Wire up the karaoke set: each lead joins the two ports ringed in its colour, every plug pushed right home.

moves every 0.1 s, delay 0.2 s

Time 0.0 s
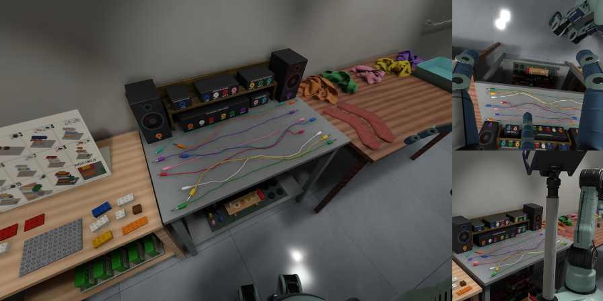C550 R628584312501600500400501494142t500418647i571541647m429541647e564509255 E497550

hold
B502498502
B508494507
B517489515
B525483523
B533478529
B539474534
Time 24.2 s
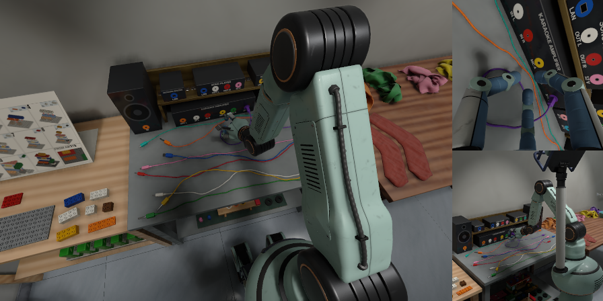C558 R501655380459553574564458565024t500480647i517510647m483510646e532538315 E485558

R460498470499487501500
R459499470499486501500
R459500471499486500500
R460501472499487500500
R460501472499487500500
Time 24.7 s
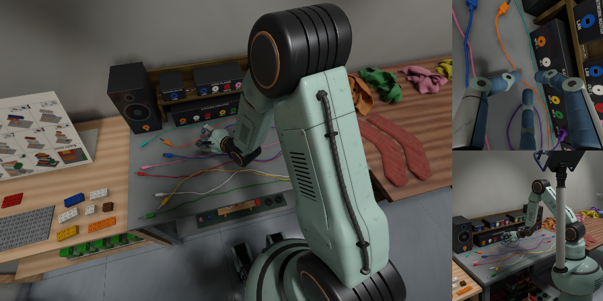C558 R478654362442553561546459579024t500480647i518510647m483510646e524536310 E485558

R459502472499487500500
R458503472499488500500
R458505472499490500500
R459506472500493500500
R460508472
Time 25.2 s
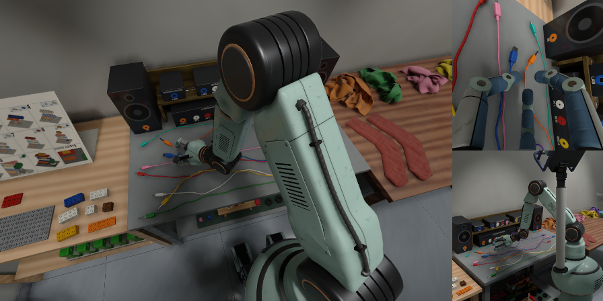C558 R455655346429555545526460588024t500480647i518510647m483510646e513536305 E485558

R461510472
R466511474
R472510478500499500500
R478509482
R485507488
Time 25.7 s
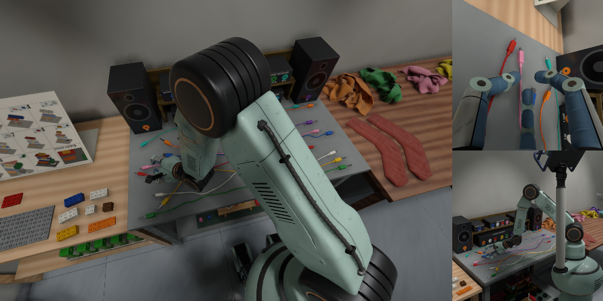C558 R434660331427555541520460589024t500480647i518510647m483510646e499541298 E485558

R492504493
hold
R500500500
hold
R499500501
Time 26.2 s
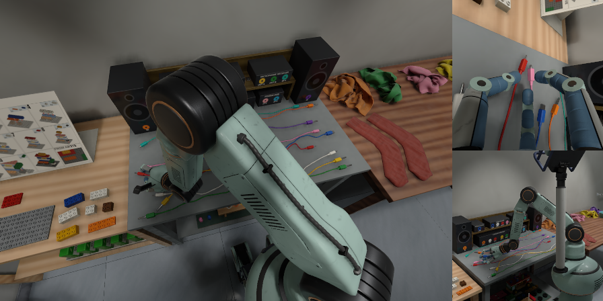C558 R426663325427555540519460590024t500480647i518510647m483510646e493544294 E485558

R494500503
R487501507
R481503510
R478505511
R481510509
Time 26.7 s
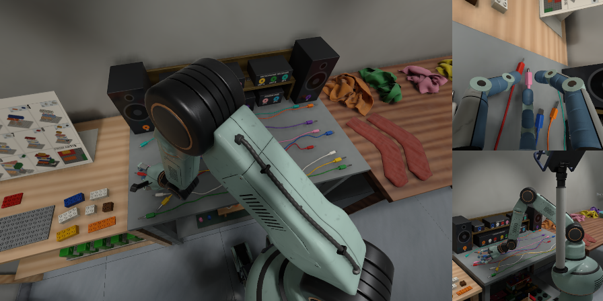C558 R422663327427555540519460590024t500480647i518510647m483510646e492545294 E485558

R487515507
R493515504
R498514502
R500511500
R500507500
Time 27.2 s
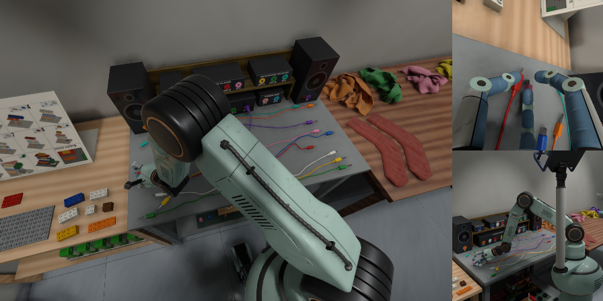C558 R415670331427555540519460590024t500480647i518510647m483510646e488553296 E485558

R500504500
R500503500500501500500
Rm499499501
R500502500t500498501
Rt500503501i495497500m502497501
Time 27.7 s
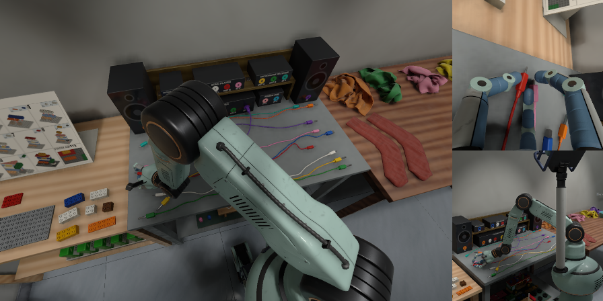C558 R415672331427554541520460589023t500481646i518510647m484511646e486556297 E485558

R500503500m503496501
R500504500t500504500m504496500
R500504500t500505500i495497500m504496500
Rt500499501i495497500m500498500
Ri495497500
Ri495497499
